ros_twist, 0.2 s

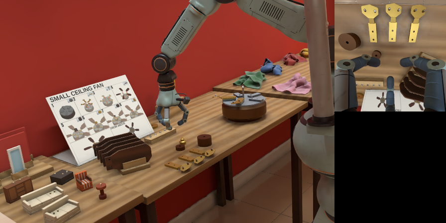R 523 195 119, 0 -1 -100, 48 88 -1, 48, tips 0 -32 133, 28 16 133, -28 16 133. Base. Camera -505 1228 617, 68 -67 -29, -72 -68 -11

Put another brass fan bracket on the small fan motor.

twist: {linear: {x: -0.138, y: 0.178, z: -0.124}, angular: {x: 0.00, y: 0.02, z: 1.01}}
gripper: {position: 0.047}
thumb: {thumb_x: 0.000, thumb_y: 0.000, thumb_z: 0.000}
index: {index_x: 0.000, index_y: 0.000, index_z: 0.000}
middle: {middle_x: 0.000, middle_y: 0.000, middle_z: 0.000}
cmd_vel: {linear: {x: 0.000, y: 0.000}, angular: {z: 0.00}}
